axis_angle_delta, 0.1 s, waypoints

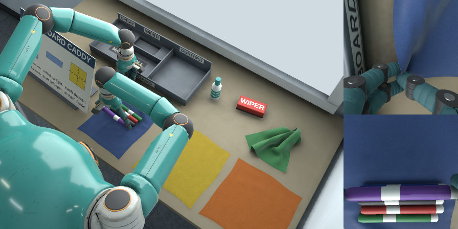R 396 116 52, 0 -1 -100, 0 100 -1, 126, tips 0 -74 145, 12 67 147, -12 76 146. L 565 196 30, -4 0 -100, -100 0 4, 0, tips 0 3 145, 12 -5 148, -12 -1 146. Base. Camera -84 -482 1264, 43 30 -85, 61 -79 3

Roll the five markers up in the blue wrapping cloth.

right position: 4.2 -0.1 0.2; rotation: 0.00 -0.03 -1.00 0.6; gripper: 12.5; thumb: 0.0 0.1 0.0; index: 0.0 0.1 0.0; middle: 0.0 -0.3 0.1
left position: 0.0 0.0 0.0; rotation: 0.99 0.12 -0.01 0.3; thumb: 0.0 -2.6 -1.6; index: 0.0 2.3 -1.3; middle: 0.0 1.9 -1.1
base: 0.1 0.0 0.0
